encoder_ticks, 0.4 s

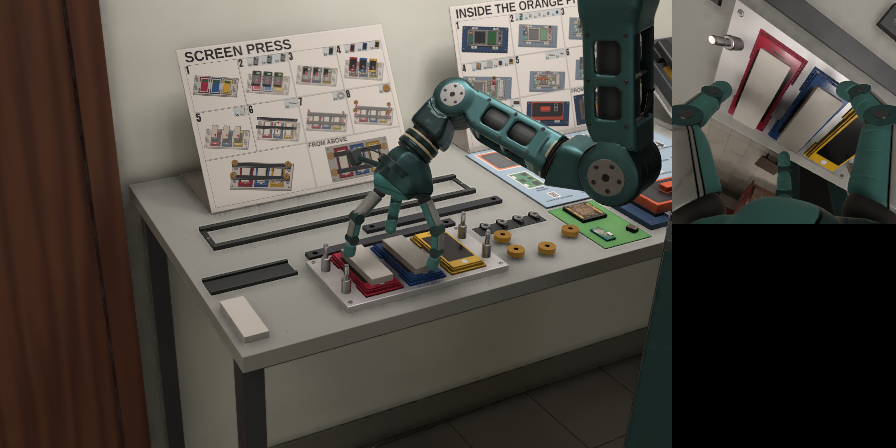R joints 16 -18 122 44 -82 117, 331 28 914, 10 12 -99, -64 -76 -15, 130, tips 0 -74 153, 64 37 152, -63 36 153. Torso joints 802. Base. Camera -69 1199 1596, 35 -82 -46, -92 -39 1
2230,1843,3438,2548,1114,3374,130,0,-74,153,64,37,152,-63,36,153,802,0,0,2048

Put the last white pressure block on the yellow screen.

2230,1845,3449,2547,1104,3384,130,0,-74,153,64,37,153,-63,36,153,802,0,0,2048
